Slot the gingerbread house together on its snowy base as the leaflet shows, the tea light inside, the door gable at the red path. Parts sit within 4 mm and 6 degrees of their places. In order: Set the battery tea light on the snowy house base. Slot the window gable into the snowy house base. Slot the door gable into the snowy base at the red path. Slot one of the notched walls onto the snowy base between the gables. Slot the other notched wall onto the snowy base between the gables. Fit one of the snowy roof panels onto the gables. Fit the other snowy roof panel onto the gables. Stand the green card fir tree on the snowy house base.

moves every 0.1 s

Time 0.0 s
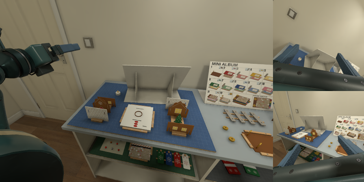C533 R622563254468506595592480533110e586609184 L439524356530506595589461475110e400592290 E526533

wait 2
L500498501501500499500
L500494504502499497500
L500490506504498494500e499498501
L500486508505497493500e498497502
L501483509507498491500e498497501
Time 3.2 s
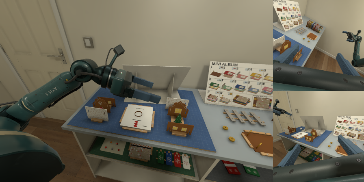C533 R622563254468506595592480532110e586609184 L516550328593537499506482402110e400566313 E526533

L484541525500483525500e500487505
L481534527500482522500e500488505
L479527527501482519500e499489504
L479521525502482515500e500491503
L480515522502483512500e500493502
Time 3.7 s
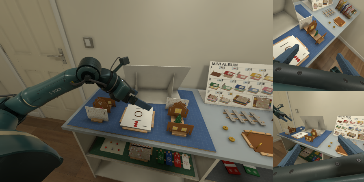C533 R622563254468506595592480533110e586609184 L506567341569567526542491410110e400560315 E526533

L482511519502486510500e500494502
L485507515502488507500e499494501
L489505511501491505500e499496501
L493502507501495503500
L497501504501498502500
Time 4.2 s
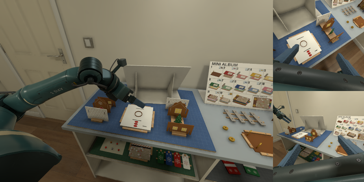C533 R622563254468506595592480532110e586609184 L499570348555574540559499420110e400557315 E526533

hold
hold
hold
B502502503
B508508509
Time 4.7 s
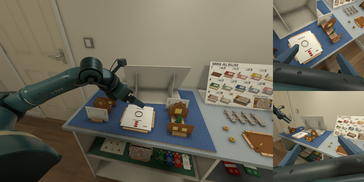C533 R622563254468506595592480532110e586609183 L499570349554574541560501420110e400557316 E526533

B516515518
B524523527
B530529534
B534534538
B536535540
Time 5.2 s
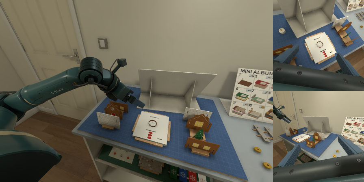C533 R622563254468506595592480533110e586609184 L499571349554574541560501420110e400557315 E526533

B536535540
B534533538
B530529534
B523523527
B516516519
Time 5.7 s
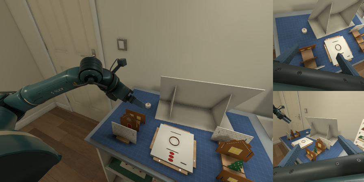C533 R622563254468506595592480533110e586609183 L499571349554574540560500420110e400557315 E526533

B508508510
hold
hold
hold
hold
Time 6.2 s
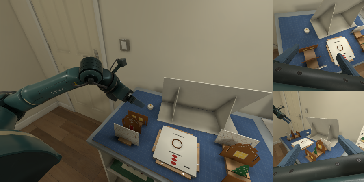C533 R622563254468506595592480533110e586609184 L499571349554574541560500420110e400557315 E526533

hold
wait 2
E488505
E462515
E431527
E410535
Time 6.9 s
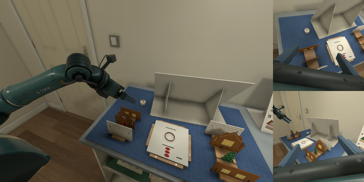C535 R618562268457506590588480543110e591608194 L485570348549574547569500427110e391556303 E519536

E411535
E434526
hold
hold
hold
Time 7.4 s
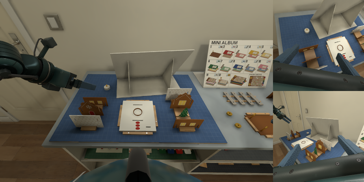C543 R600559305431506572570480569110e597605226 L448567338531574560588500453110e373554266 E500543

hold
hold
hold
R496502507498498498460 L499506509500500500460
R491504515497495496460 L499512520500500500460
R487508524495491494460 L498521531500500500460
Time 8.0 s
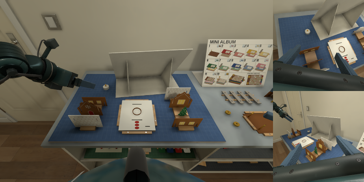C543 R598560308428510569567480572100e600604228 L447569342531574560589500454101e374556267 E500543

R485511529493489493460 L498527538500500500462
R483515532492488491460 L497533542
R482517533492488490460 L497536543
R482519534492487490460 L497538542
R483520533491487491460 L497538542501499500500
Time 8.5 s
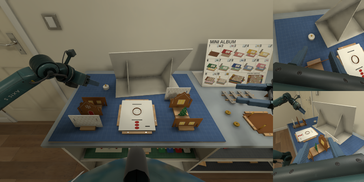C543 R588569326418532547543483588051e612595240 L446588364531574559588500453063e381565275 E500543

R483521532491487491500e515480536 L498539542
R482522531492487490500e509481539 L499539541
R482523530492487490500e504482541 L500537538
R482524529492488490500e498483542 L502533533
R481525528491487491500e492486544 L504525525
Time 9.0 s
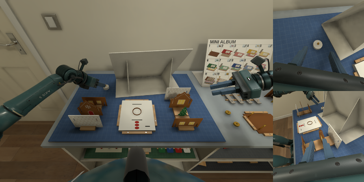C543 R579581341417552521519492598024e616585260 L446607384531574560589500454063e393574284 E500543

R480525527492487491500e490484543 L504517516
R480524522493488491500e491484537 L502509508
R481521516494490492500e492485528 L501502503
R483517509495494495500e495490517
R487513505498497497500e497496508 L500499500
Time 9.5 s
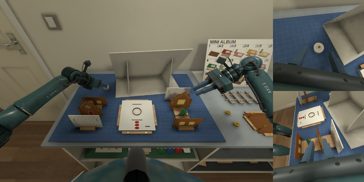C543 R569592350423563499501502600024e612578277 L447610387531574560589501454063e397575287 E500543

R493508502
hold
hold
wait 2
L503506505
L506513510
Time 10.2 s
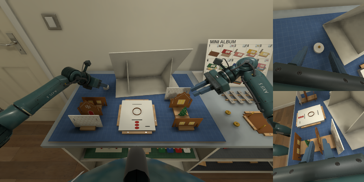C543 R568593351423564499501502600024e611578278 L447610387531574560589501454063e397575287 E500543

R500500500 L509517513
L508516513
L507514511
L505512509500499500500
L503507505
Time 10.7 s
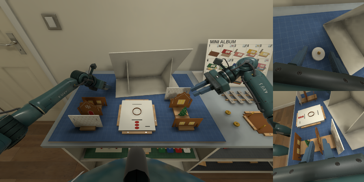C543 R568593350423564499501502600024e611578278 L451618393531574560589501454063e404578291 E500543

hold
hold
L500500500500500500463
hold
hold
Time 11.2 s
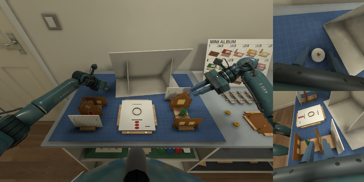C543 R568593350423564499501502600024e611578278 L451619394530574560589501454048e405578292 E500543

hold
hold
hold
hold
hold
L502491498
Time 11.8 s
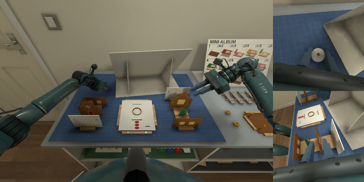C543 R568593350423564499501502600024e611578278 L451619394530574560589501454036e405578292 E500543

L506482494
L514475486500502500500
L522475478500505500500
L530476471500510500500
L535479466500514500500
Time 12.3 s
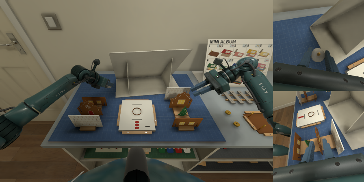C543 R568593350423564499501502600024e611578278 L462607384536574557584501446036e401576290 E500543

L538483463500516500500
L539487463499517500500
L539492462499517500500
L540494462500517500500
L540498461500517500500
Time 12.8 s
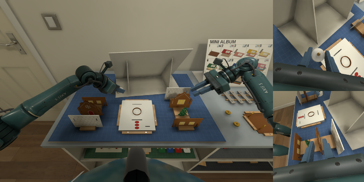C543 R568593350423564499501502600024e611578278 L482601364550574545565502424036e400576289 E500543

L540500461500517499500
L539504462499517499500
L537508463500516500500
L532514468500514500500
L526518474500510500500
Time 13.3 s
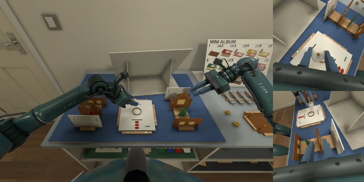C543 R568593350423564499501502600024e611578278 L500606346561574529542501409036e405580290 E500543

L516519484499506500500
L508516492500503500500
L502510498
L500504500
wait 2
L500501500
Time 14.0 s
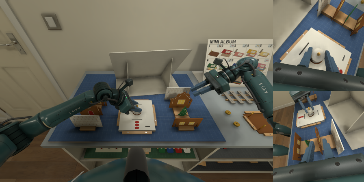C543 R568593350423564499501502600024e611578278 L504611342562574526538501408036e407583289 E500543

L500503500
L499506500
L499506500
L499506500
L500506500
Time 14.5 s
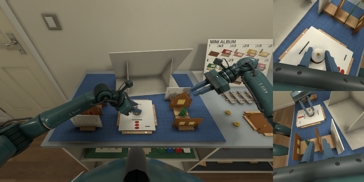C543 R568593350423564499501502600024e611578278 L503614343562574526538501408036e407584288 E500543

L500506500
L500506500
L500505500
hold
hold
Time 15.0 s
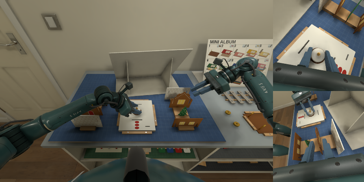C543 R568593350423564499501502600024e611578278 L503616343562574526538501408036e407584288 E500543

R493506499 L500501500500500500516
R486512498500500499500 L500500500
R482516498
R482515499500500499500
R484514499
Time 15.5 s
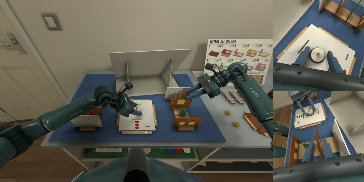C543 R561599350424565499500502600024e610581277 L503616342562574526538501408052e407584288 E500543

R487511499500500499476 L499499500
R493506500 L496495498
R497503500 L492491497
L489487496
R500500500 L488486495
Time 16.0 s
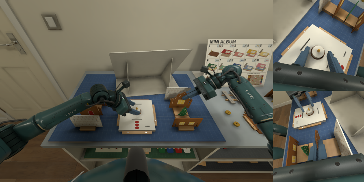C543 R558602350424565499501502600003e608583277 L500612341562574527538501408052e404583287 E500543

L490487495
L492490497
L496494498
hold
hold
hold
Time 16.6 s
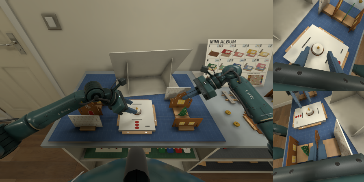C543 R558602350424565499501502600002e608583277 L497608340562574526538501408052e401581286 E500543

R499490500 L496492500500500500472
R496480500 L491481499500501500500
R486473500 L484470499501503499500
R473473501 L479465500501505498500
R461477502 L471464500501507498500
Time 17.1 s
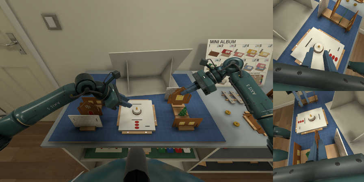C543 R552592350424565500501502600002e608581280 L491598340563573525535501406024e395576286 E500543

R453482503 L464465500501508498500
R449487504501500500500 L458470499501508498500
R448492505e474505518 L455476499501508498500
R448497505e471506517 L452484498501508498500
R448502504 L450490498500508498500
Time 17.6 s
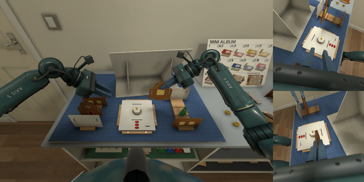C543 R527586352425566500500501600002e596582289 L470584339569571517522502402024e383566277 E500543

R449506505 L449495497500508497500
R450511505501500500500 L449501496501508497500
R457516505 L449507496501508498500
R466520503 L451511496501508498500
R480520502 L458516496501508498500
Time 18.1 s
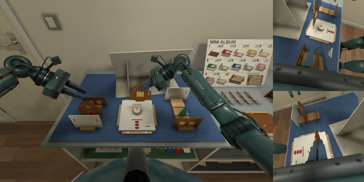C543 R503592354425566500500500600002e583585294 L443585337574567507508502400024e375562265 E500543

R491517501 L467520496501507499500
R498511500 L483519497
L497516498500502500500
L503509499
hold
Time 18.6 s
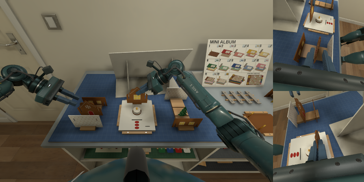C543 R501597354424566501500499600002e581586294 L435593336575566502500503400024e374563262 E500543

hold
L500500500
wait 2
R499500500501500500500
R499502500
R499504499501500501500
R500505500
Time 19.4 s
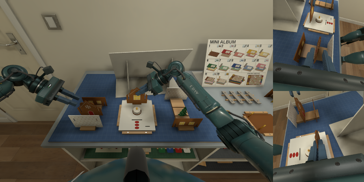C543 R500598354424565501500498600002e581587293 L435593336575566502501503400024e374563262 E500543

R500505500
R500505500
R500506500
R500504500
R500502500
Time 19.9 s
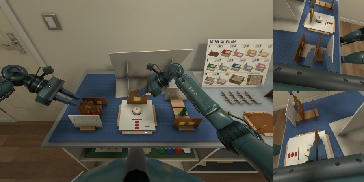C543 R501600354424565501500498600002e581588292 L435593336575566502501503400024e374563262 E500543

hold
hold
R500500500500500500516 L506506500
L512513501500501501500
L516517501
R500499500 L517515501e504506505
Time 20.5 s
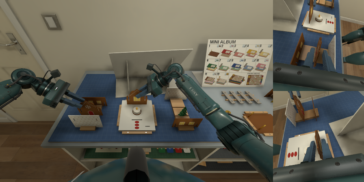C543 R501600354424565501500498600018e581588292 L440598336574567502500503400024e376565263 E500543

L515513500e503505503
R501498500 L512510500500500500476e503504504
R507494500 L507507499
R513489500
R518485500 L500500500
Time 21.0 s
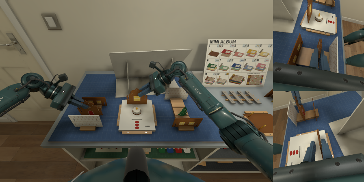C543 R504597354424565502500498600018e583587292 L444602336574567502500503400003e377567265 E500543

R520483500e509496499
R518484499
R514488499
R508494500
R502498500
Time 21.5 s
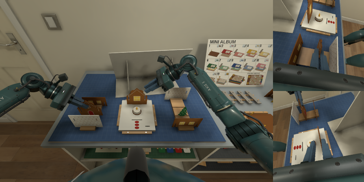C543 R511591354424565502500498600018e587585292 L444602336574567502500503400002e377567265 E500543

hold
hold
R507494497500500499506 L501491500
R515488493500500497500 L503480500
R527485486500500493500 L514472498
R535488480499499489500 L526471496
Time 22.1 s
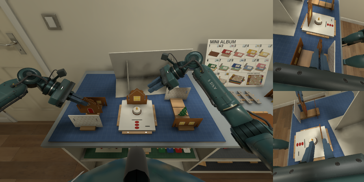C543 R515588352426567502500498600024e592583291 L445597336574567502500503400002e377565266 E500543

R542493474498499485500 L539475494
R545499470498500484500 L546480493499500499500
R546505468498500483500 L551487493
R546510468498499483500 L552492493
R544514468498499483500e534482476 L553497493
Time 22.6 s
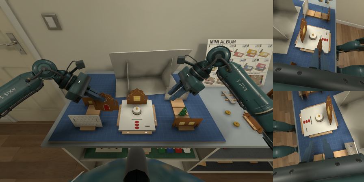C543 R539588336449586500500501600024e608576283 L470586332574567501500502400002e383568275 E500543

R542518468498499483500e533482474 L552500494499500500500
R535522472498500487500 L552504494
R526525477498500491500 L550509495
R513522486 L544514496
R504518493500499498500 L534519497
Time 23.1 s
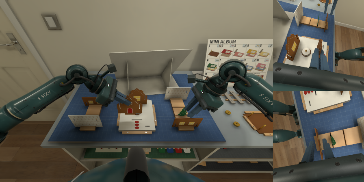C543 R555598323466594497501503600024e620571270 L494588330574567501500501400002e396574288 E500543

R499510497 L521520498
R499504499 L510517499
R500500500 L503510500
hold
hold
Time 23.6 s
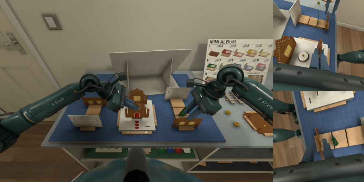C543 R555601322467594497500503600024e620572269 L502596329574567501500501400002e400577288 E500543

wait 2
L500502500
L500504500
L500505500
L500505500499500500500
L500505500
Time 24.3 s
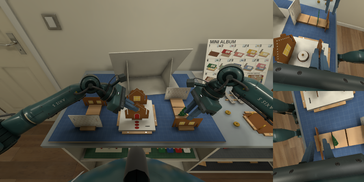C543 R555601322467594497500503600024e620572269 L502598329574567500500501400002e400578288 E500543

L500505500
L499506501
L499506500
L500506500
L500504500
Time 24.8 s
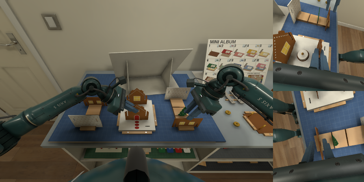C543 R555601322467594497500503600024e620572269 L502601329574567500500500400002e400579287 E500543

L500502500
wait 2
R497506500 L500501500500500500516
R495512499500500501500 L500500500
R493517499
R494517499
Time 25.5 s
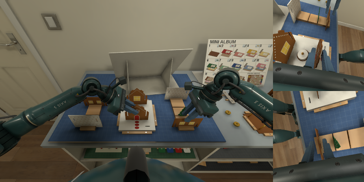C543 R554604322466594497500503600024e620574269 L502601329574567500500500400019e400579287 E500543

R495514499
R496511499500500500476 L499499500
R497506500 L494494500
L487489500
R500500500 L482484500
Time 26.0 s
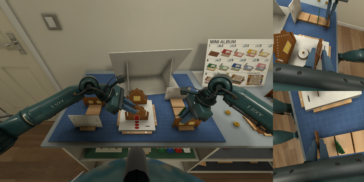C543 R551610322466594497500503600004e619576268 L499599329574567500500501400018e398578286 E500543

L480483500
L483484500
L487487501
L492493500
hold
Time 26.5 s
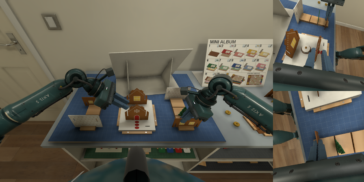C543 R552610322466594497500503600002e619576268 L491592329574567500500500400018e393574284 E500543

L500500500
hold
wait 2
R500490500500501500500 L493495503500500502506
R499480500500503500500 L484490506500500504500
R497474501500509500500 L473487512499500508500
